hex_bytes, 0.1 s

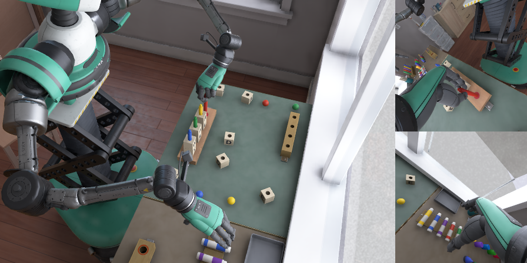R 37 965 458, 0 100 0, 95 0 -30, 96, tips 15 -12 123, 21 106 124, 4 106 125, -13 107 122, -28 104 102. L 38 1035 1004, 1 100 0, 68 -1 74, 4, tips 16 -35 124, 23 -53 125, 6 -54 125, -10 -42 56, -22 -42 51. Base. Camera 1157, 1 78 63, 100 -1 0

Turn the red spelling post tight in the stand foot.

8008008008008008000008008008008008008008008008008008008008008008008077FB800800805AB2FFF800800800800800800800800800800800800800800800800800800
